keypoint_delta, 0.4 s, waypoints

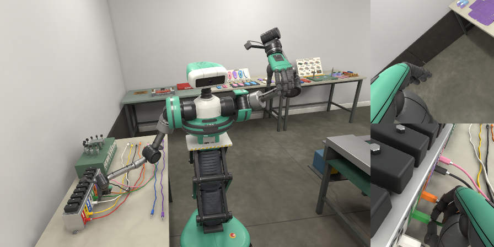R -603 921 1048, -31 94 -14, -7 12 99, 0, tips 17 38 106, 19 55 108, 7 45 63, -10 43 56, -22 42 51. L 343 266 882, 0 100 0, -7 0 100, 96, tips 15 12 123, 21 -106 124, 4 -106 125, -13 -107 122, -28 -104 102. Base. Camera 1766, -4 40 91, 100 9 0

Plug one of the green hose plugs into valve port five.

R503501500501500496501501505t505527478i507474477m500500500r500499500l500500500 L499500500 B500500500
